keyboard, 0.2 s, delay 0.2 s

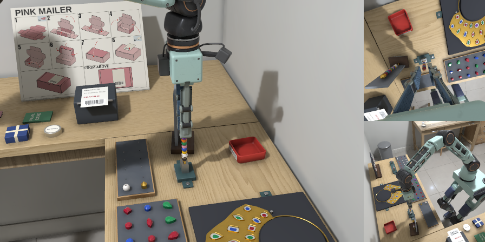R -4 453 721, -1 100 -1, 17 -1 -99, 24. Base. Camera 594, -1 52 85, 100 2 0

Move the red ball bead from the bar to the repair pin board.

> x17
